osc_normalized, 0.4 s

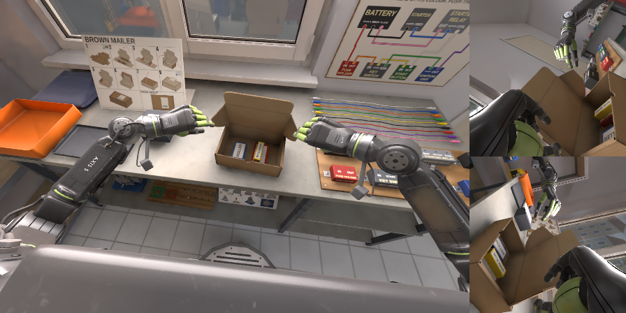R 460 -163 179, 68 23 -70, 5 93 36, 16, tips 15 25 125, 15 69 125, 6 44 74, -10 40 67, -21 39 60. L 480 139 168, 54 -51 -66, -3 78 -62, 18, tips 15 -25 124, 15 -71 126, 6 -44 74, -10 -41 65, -22 -39 60. Base. Head 6 56. Camera 92 7 593, 56 6 -83, 10 -100 0

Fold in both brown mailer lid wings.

[0.037, 0.007, -0.020, -0.010, -0.033, 0.014, 0.68, 0.000, 0.000, 0.000, 0.000, 0.000, 0.000, 0.000, 0.000, 0.000, 0.000, 0.000, 0.000, -0.001, 0.000, -0.007, 0.100, -0.008, 0.050, 0.298, -0.232, -0.174, 0.63, 0.000, 0.000, 0.000, 0.000, 0.000, 0.000, 0.000, 0.000, 0.000, 0.000, 0.000, 0.000, 0.000, 0.000, 0.000, 0.000, 0.000, 0.000, 0.000, 0.000]
